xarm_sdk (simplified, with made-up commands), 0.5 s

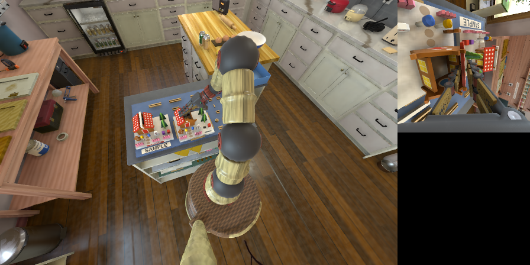R 530 -110 125, 27 75 -60, 21 56 80, 16. Base. Camera 29 146 836, 39 -31 -87, -62 -79 0
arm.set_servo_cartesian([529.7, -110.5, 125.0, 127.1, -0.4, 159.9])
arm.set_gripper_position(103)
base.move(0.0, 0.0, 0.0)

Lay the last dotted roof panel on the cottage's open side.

arm.set_servo_cartesian([528.0, -114.8, 129.2, 127.2, -0.4, 159.9])
arm.set_gripper_position(88)
base.move(-0.1, 0.0, 0.0)
